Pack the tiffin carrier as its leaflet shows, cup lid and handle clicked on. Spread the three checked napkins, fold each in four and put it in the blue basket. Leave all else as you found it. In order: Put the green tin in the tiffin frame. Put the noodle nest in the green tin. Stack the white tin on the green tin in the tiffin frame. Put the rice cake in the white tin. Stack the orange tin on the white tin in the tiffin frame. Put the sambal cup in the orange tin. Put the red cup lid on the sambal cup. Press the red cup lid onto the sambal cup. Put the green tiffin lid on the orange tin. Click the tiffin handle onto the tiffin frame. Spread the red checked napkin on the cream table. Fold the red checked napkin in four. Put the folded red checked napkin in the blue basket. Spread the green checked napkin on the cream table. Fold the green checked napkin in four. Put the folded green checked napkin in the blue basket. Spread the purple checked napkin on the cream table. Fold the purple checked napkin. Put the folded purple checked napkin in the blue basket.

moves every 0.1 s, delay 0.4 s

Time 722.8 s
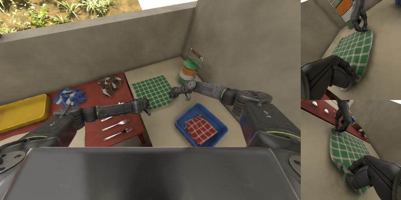C560 R540669356499600500408499539000t514536602i520548604m505546604r492536547l482535543e589583294 L487669334500600500462500408000t514462602i519456604m505454604r491464547l482465543e410601287 E500560

R498484503 L498485503
R498486502m500494497 L499485502
R498489501i499492497 L499489502
hold
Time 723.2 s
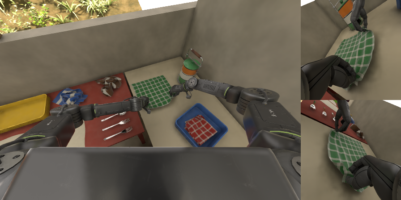C560 R539664357499600500408499539000t514536602i519548605m505546604r492536547l482535543e591580295 L486664336500600500462500408000t514462602i520455604m505454604r491464547l482465543e409599288 E500560

hold
R500499499
hold
hold
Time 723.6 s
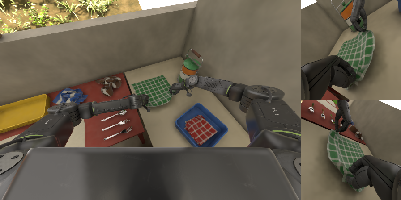C560 R539660358499600500408499539000t514536602i519548605m505546604r492536547l482535543e591578295 L486660337500600500462500408000t514462602i520455604m505454604r491464547l482465543e408597289 E500560

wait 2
R500490499 L500491499
R499481499 L500481499
R499474499e508482502 L499474499e494488507
R499472499 L500472498
R500471499 L500472499
R500471499 L500472499
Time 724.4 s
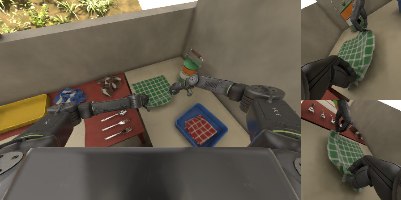C560 R539659358499600500408499539000t514536602i519548605m505546604r492536547l482535543e593577295 L486659337500600500462500408000t514461602i520455604m505454604r491464547l482465543e408597289 E500560

R500471499 L499471499
R500472498 L499472498
R499471499500499500500 L500471499
R499471499 L500472499
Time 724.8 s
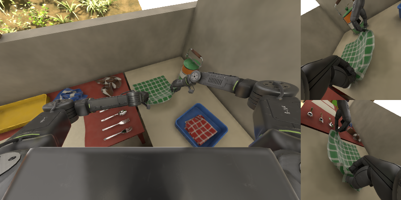C560 R539650358499600501408499539000t514536602i519548605m505546604r492536547l482535543e596570295 L486650337500600500462500408000t514461602i520455604m505454604r491464547l482465543e406593292 E500560

R500472497e506483499 L500472498e497488507
R501472496 L501472495e497488507
R502472494 L501472494e498488507
R501472494 L502472494e499488508
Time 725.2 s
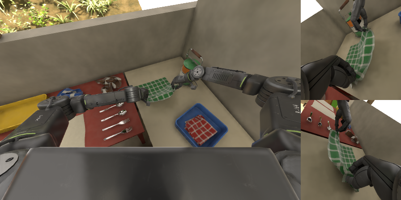C560 R539640358499600501408499539000t514536602i519548605m505546604r492536547l482535543e599565294 L486640336500600500462500408000t514461602i520456604m505454604r491464547l482465543e404590293 E500560

R501472493 L502472494e499484510
R501472494 L502473494e498478512
R502472494 L502473494e498473514
R502472494 L502472494e498470514
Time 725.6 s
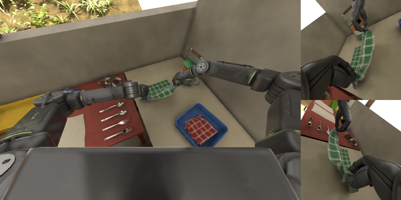C560 R539631357499600501408499539000t514536602i519548605m505546604r492536547l482535543e601559293 L487631335500600500462500408000t514461602i520456604m505454604r491464547l482465543e403586295 E500560

R501472494 L501472494e499470513
R501472494 L501472494e499468512
R501472494 L502472494e500467512
R501472493 L502473494500501500500e500468510
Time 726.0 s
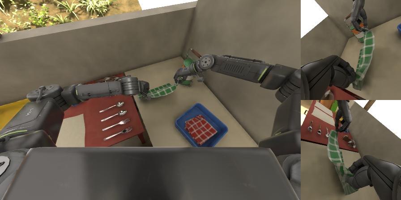C560 R540622355499600501408499538000t514536602i519548605m505546604r492536547l482535543e604555290 L487622334500600500462500408000t514461602i520456604m505454604r491464547l482465543e403577300 E500560

R503474492 L503474492e500468509
R503476490 L503475490e502468508
R504477489 L503476489e503468507
R503477488 L503477489e503467506
